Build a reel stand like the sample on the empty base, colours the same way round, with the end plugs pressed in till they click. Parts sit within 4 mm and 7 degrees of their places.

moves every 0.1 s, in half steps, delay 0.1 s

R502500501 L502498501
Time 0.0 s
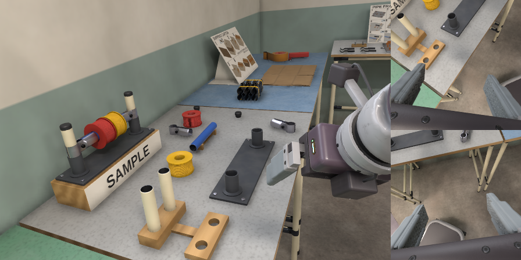C524 R656555439439574528542501591094e694446406 L536565347478574564597525504094e568456318

B502498503
B508495511
B517489522
B525484534
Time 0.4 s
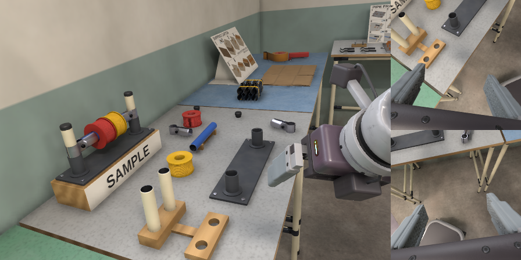C524 R653555442438574526539500592094e692446411 L536565345476573564597525507094e570456319

B533479545
B541475555
B548471563
B553468570
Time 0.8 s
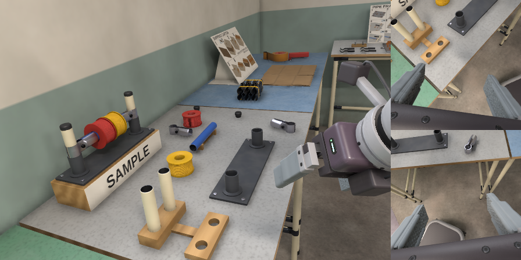C524 R640555460435574516525501597094e683446434 L538565346467573559594525521094e575456325

B556466575
B559465579
B561464581
B562464581
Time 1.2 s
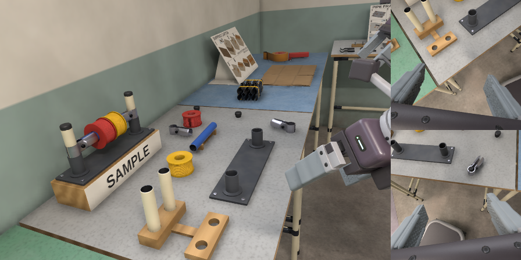C524 R615555480433574501502501600094e662446464 L541565347454573550587525542094e582456334

B560465579
B558466576
B554468571
B549471565
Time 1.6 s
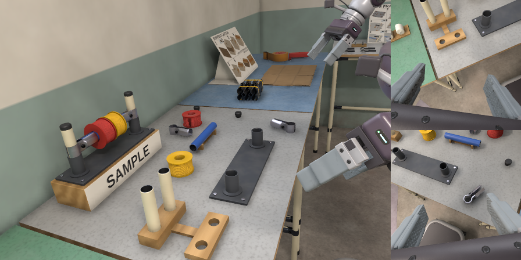C524 R585555494435574486480501598094e636446489 L543565348445574539576525560094e586456344

B542475557
B535478547
B527482537
B519488526
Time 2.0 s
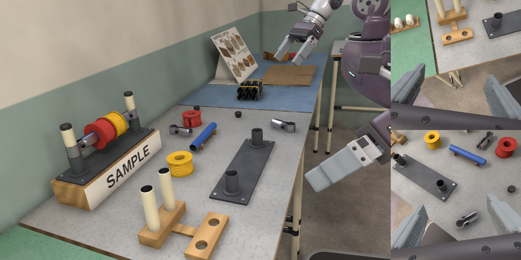C524 R565556500438575477466501594094e616446502 L544565349440574530566525570094e588456351

B510494514
hold
hold
hold
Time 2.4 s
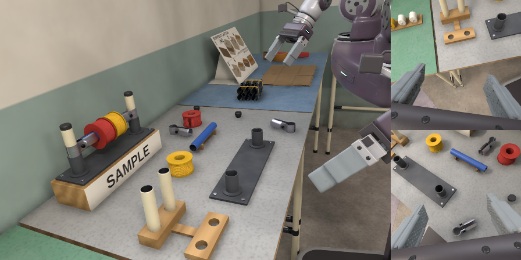C524 R562555499438574475464501593094e613446503 L545565348439574529565525572094e588456352

hold
hold
L480498512
L459496518500498497500
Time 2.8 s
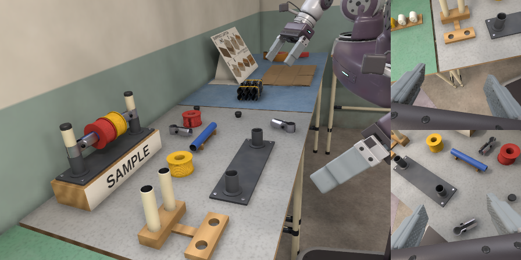C524 R562555500438574476464501593094e613446503 L544565349439574529565525572094e587456352

L434492526501494493500
L415488533503490490500
L404488540506488487500
L400490542504488485500
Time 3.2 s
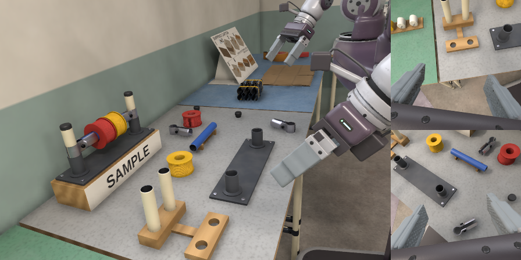C524 R562555499438574476464501593094e613446503 L528563355443578527562519576094e576454361

L399494540503488487500
L399498540503488487500
L400504539503488487500
L400510539502488488500
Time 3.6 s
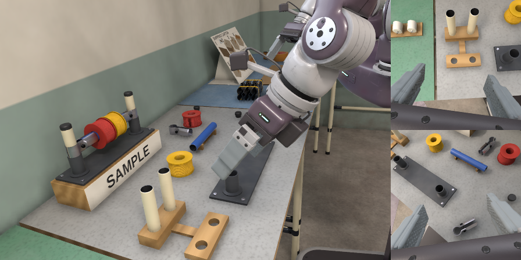C524 R562555500438574476464501593094e613446503 L507564364450583524557511581094e563455370

L401516540502488488500
L403522539502488488500
L404530537502488488500
L407536537501486490500
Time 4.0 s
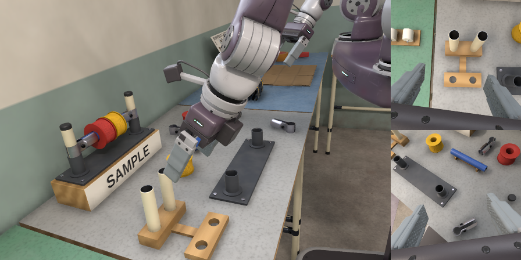C524 R562555500438574476464501593094e613446503 L487569372456587521551504586094e550463377

L411542535501486490500
L420544530501488490500
L441538524501490493500
L460528516501492496500
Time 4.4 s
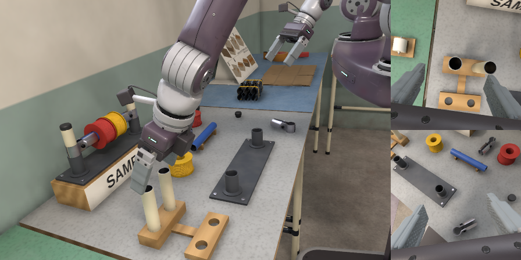C524 R562555500438575476464501593094e613446503 L470579379462590519544500590094e538475382

L481512507
L494502501
hold
hold
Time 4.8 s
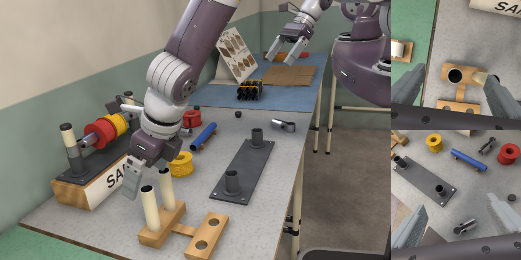C524 R562555500438574475464501593094e613446503 L468581379462591518542500591094e536478382

L502498501
hold
L503496503
hold
hold
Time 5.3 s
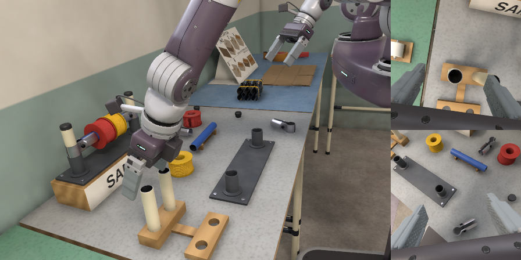C524 R562555500438575475464501593094e613446503 L468580380462591518542500591094e537478382

hold
L499506502500500500462
L496516505
L495528506
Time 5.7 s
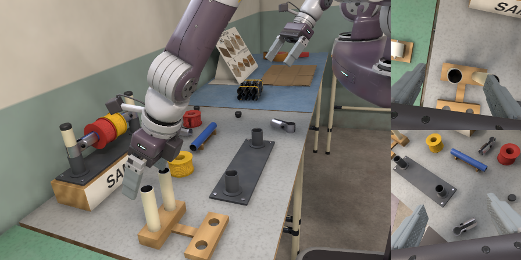C524 R562555500438574475464501593094e613446503 L467582380462591518542500591064e536480382

L493538505
L493544505499500502500
L496544505
L497534503
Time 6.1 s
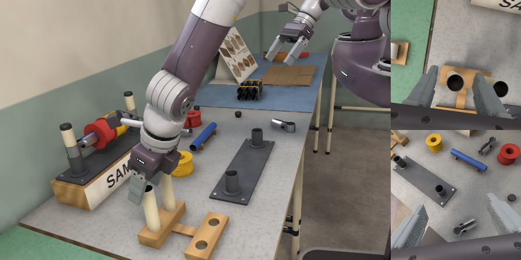C524 R562555500438575475464501593094e613446503 L466590381462591518542500591056e532487382

L499522502
L500510500
hold
hold
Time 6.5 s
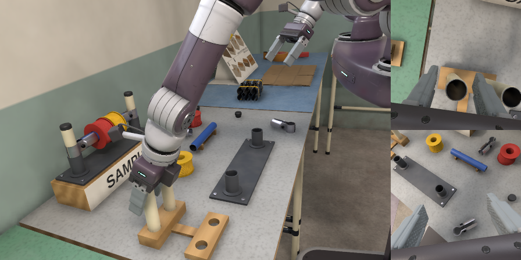C524 R562555500438575475464501593094e613446503 L465595381462591518542500591056e531490382

hold
L503498503500500500460
L503498503500500500460
L502498501500500500460
L502496501500500500490
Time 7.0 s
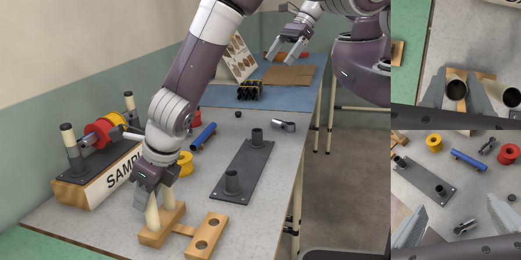C524 R562555500438575475464501593094e613446503 L465595381462591518542500591027e531490382

L502488501500500500490
L502470501500500500490
L504450501
L509436502500502500500
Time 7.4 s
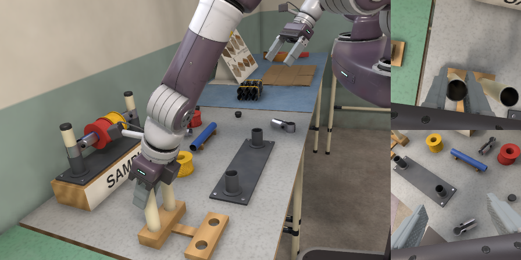C524 R562555500438575475464501593094e613446503 L465591381462591518542500591027e533486383

L522432511500508500500
L544434526500520500500
L566444539500528500500
L581456547502528501500
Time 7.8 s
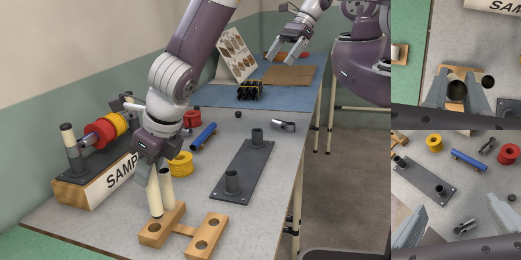C524 R562555500438575475464501593094e613446503 L471578384463590521550501587027e539473384

L590466551502528501500
L594476552500526500500
L594484552501526498500
L594492552501524498500
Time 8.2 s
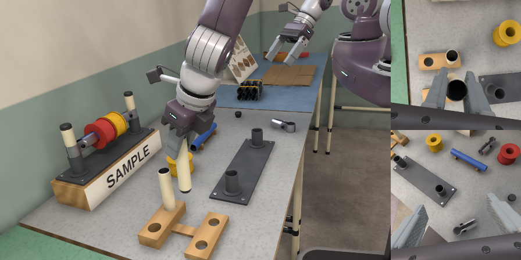C524 R562555500438575476464501593094e613446503 L489572394466590527565501576027e548461388

L593500551501524498500
L591508550501526498500
L578512541501524498500
Re501500498 L557512529500518500500e498494506
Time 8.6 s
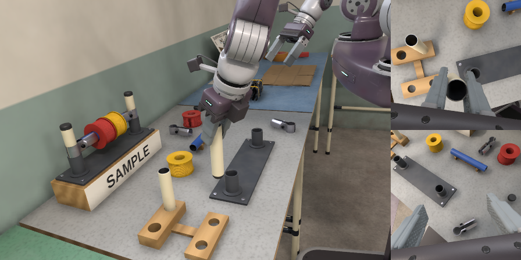C524 R562555500438575475464501593094e613446503 L508572404472590533577501563027e553457391

L534510518500512500500e496498502
Le496502502
hold
hold
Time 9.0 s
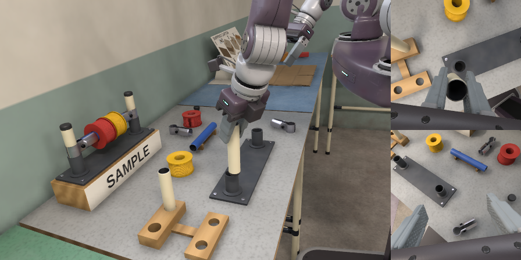C524 R562555500438574476464501593094e613446503 L514574407475590535582500558027e552457391

L503498500
L501498508
L499500523
L496504536500500497500
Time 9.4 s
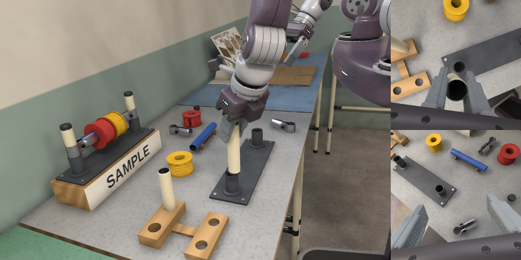C524 R562555500438574476464501593094e613446503 L514574409475590535582500558027e552457392

L494506542
L495510535
L498512522
L501514511
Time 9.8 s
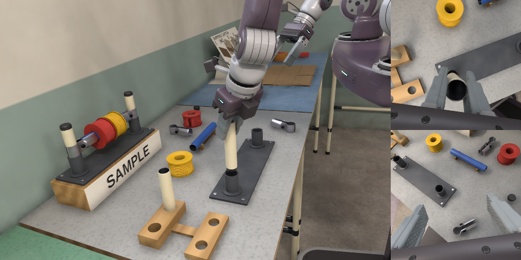C524 R562555500438574475464501593094e613446503 L512577416476591535582499558027e549459397

L502514504
L503514500
L501514498
L501516498
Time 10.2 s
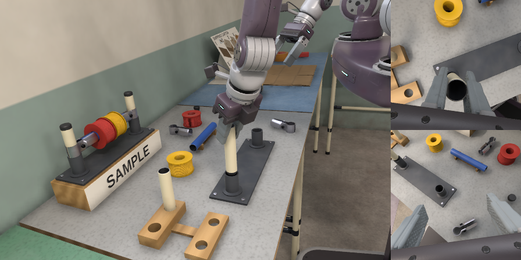C524 R562555500438574475464501593094e613446503 L512580416476591535582499558027e547461397

L503518500
L503524500
L502530501
L500534500
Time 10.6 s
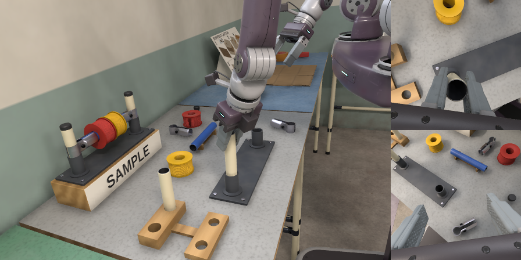C524 R562555500438574475464501593094e613446503 L512586416476591535582499558027e544466397

L501534498
L503528500
L503522500
L502512501
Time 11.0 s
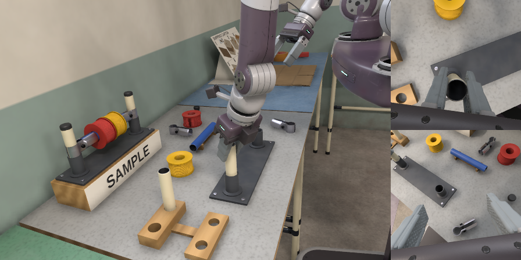C524 R562555500438575475464501593094e613446503 L512592416476591535582499557027e540472396

hold
hold
hold
R484498500507492501500 L501500498500500500529
